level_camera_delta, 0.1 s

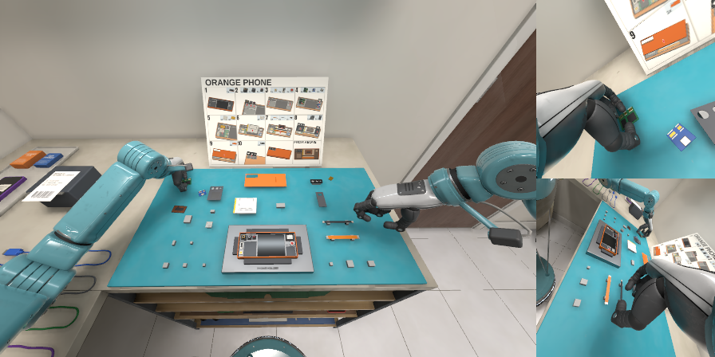R 243 371 218, 0 100 0, -91 0 41, 14, tips 18 27 106, 18 67 108, 6 43 74. L -282 463 427, 8 100 2, 28 -1 -96, 14, tips 17 -26 107, 17 -66 108, 6 -43 71. Base. Head 0 46. Camera 467, 0 72 70, 100 0 0

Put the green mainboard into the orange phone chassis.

R500500500500500500501t500500500i500499500m500500500 L500502499499500500486t500497499i500504499m500500498
